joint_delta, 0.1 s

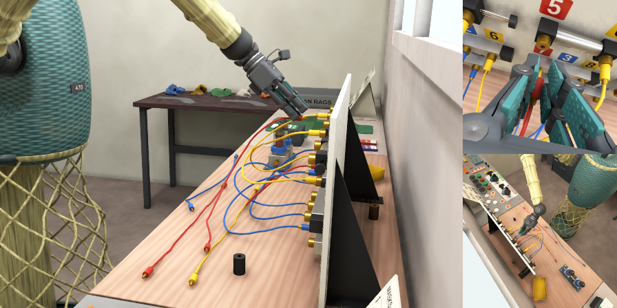R joints 123 15 52 107 62 53 -79, 826 69 311, 71 6 -70, 9 -100 0, 13. Torso joints 711. Camera 1090 -1113 527, -34 90 -27, 94 35 0

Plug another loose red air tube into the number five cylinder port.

R482492494468488478491487
